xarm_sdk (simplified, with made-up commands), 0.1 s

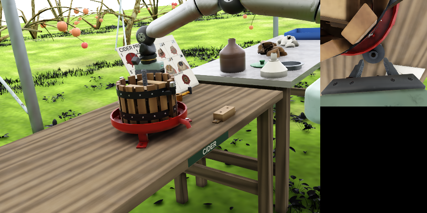R 750 114 98, 0 0 -100, 97 25 0, 58. Base. Camera -138 1055 445, 64 -71 -30, -76 -64 -10
arm.set_servo_cartesian([750.0, 114.0, 98.3, 179.9, -0.2, 104.7])
arm.set_gripper_position(451)
base.move(0.0, 0.0, 0.0)

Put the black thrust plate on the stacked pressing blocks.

arm.set_servo_cartesian([750.9, 114.3, 93.3, 179.9, -0.2, 105.2])
base.move(0.0, -0.1, 0.0)
